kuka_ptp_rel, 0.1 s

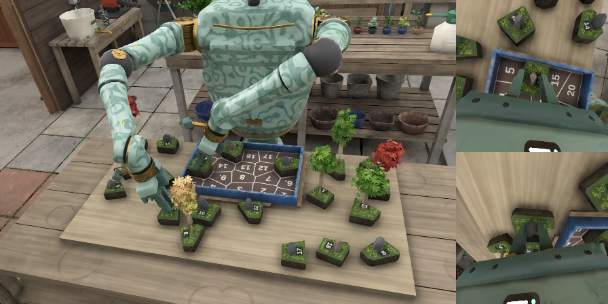R joints 104 24 -123 64 -73 74 79, 576 -169 68, -8 25 -96, -96 -29 0, 23. L joints 110 1 -122 97 -85 31 -10, 400 -128 83, 0 -50 -87, -100 1 -1, 32. Torso joints 354. Base. Camera 1210 227 794, -75 -24 -62, -24 97 -9

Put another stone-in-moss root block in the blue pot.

R: GRIP(0.3)
L: PTP_REL {A1 0.44, A2 0.38, A3 0.17, A4 0.54, A5 0.11, A6 0.18, A7 -0.01}
